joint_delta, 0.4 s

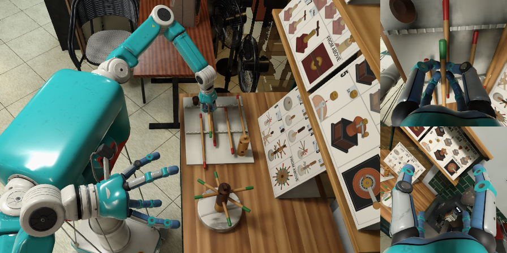R joints 79 74 -12 119 -94 72 -49, 421 -203 1489, 78 58 -24, 58 -81 -8, 126, tips 0 -73 123, 72 0 123, 0 72 123, -72 0 123. L joints 43 97 -71 113 80 -54 -85, 353 507 924, 12 6 -99, 45 89 10, 13, tips 0 13 123, 14 0 122, 0 -14 122, -13 0 122. Torso joints 528. Base. Camera 543 -461 2054, -17 59 -79, 95 31 2

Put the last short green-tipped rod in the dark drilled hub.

R500500500500500500499500 L546436538579307456635487t500484491i478500486m500521488r519500488 B500500500
